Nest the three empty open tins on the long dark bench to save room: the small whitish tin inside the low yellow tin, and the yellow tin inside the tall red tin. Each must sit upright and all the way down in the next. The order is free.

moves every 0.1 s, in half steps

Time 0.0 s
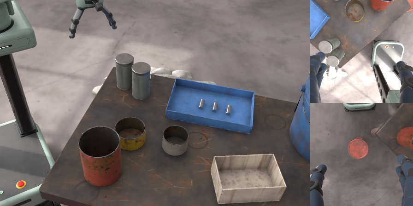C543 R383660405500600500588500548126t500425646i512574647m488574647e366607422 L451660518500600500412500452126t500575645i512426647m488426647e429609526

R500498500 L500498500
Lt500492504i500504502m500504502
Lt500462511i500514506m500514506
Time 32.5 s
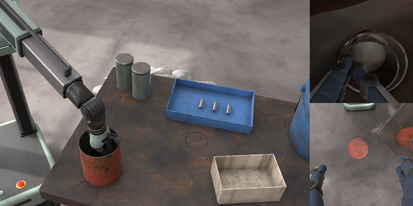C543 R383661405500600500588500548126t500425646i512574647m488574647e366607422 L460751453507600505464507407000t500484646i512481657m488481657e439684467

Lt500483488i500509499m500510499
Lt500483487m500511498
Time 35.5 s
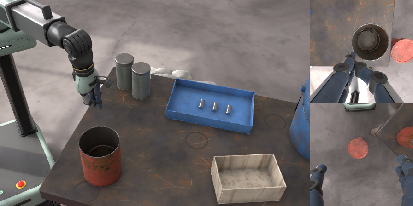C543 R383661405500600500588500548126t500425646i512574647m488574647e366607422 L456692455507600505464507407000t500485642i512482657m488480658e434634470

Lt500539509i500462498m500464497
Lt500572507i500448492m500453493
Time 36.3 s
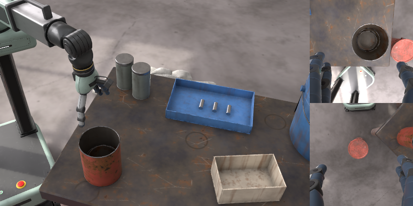C543 R383661405500600500588500548126t500425646i512574647m488574647e366607422 L456692455507600505464507407126t500576644i512424647m488432651e434634470

hold
hold
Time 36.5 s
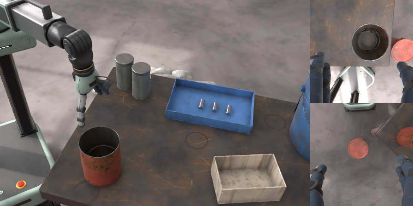C543 R383661405500600500588500548126t500425646i512574647m488574647e366607422 L456692455507600505464507407126t500576644i512424647m488430650e434634470

Li500499499m500494496
Lm500495497
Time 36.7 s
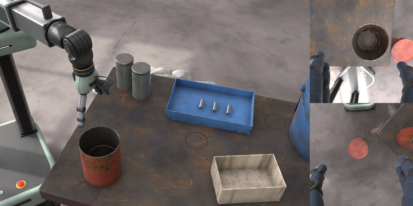C543 R383661405500600500588500548126t500425646i512574647m488574647e366607422 L456692455507600505464507407126t500576644i512424648m488429650e434634470

Lt500499501i500500499m500496497
Li500502500m500496497
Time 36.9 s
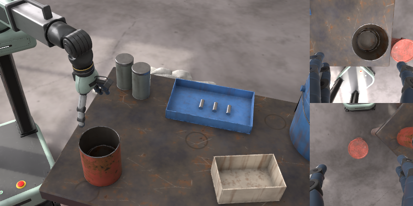C543 R383661405500600500588500548126t500425646i512574647m488574647e366607422 L456692455507600505464507407126t500576645i512425647m488430650e434634470

Li500502500m500496497
Lm500495496
hold
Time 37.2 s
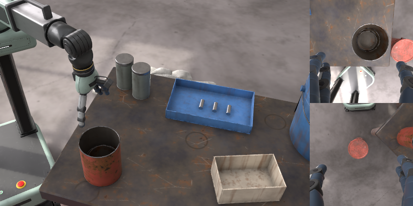C543 R383661405500600500588500548126t500425646i512574647m488574647e366607422 L456692455507600505464507407126t500575645i512426647m488429650e434634470

hold
Lm500498498
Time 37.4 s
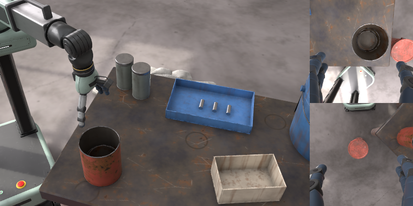C543 R383661405500600500588500548126t500425646i512574647m488574647e366607422 L456692455507600505464507407126t500575645i512426647m488427647e434634470

hold
hold
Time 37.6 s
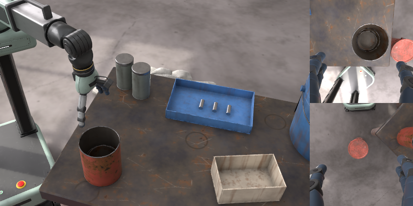C543 R383661405500600500588500548126t500425646i512574647m488574647e366607422 L456692455507600505464507407126t500575645i512426647m488426647e434634470

hold
hold
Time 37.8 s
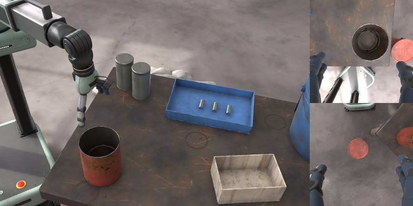C543 R383661405500600500588500548126t500425646i512574647m488574647e366607422 L456692455507600505464507407126t500575645i512426647m488426647e434634470

done
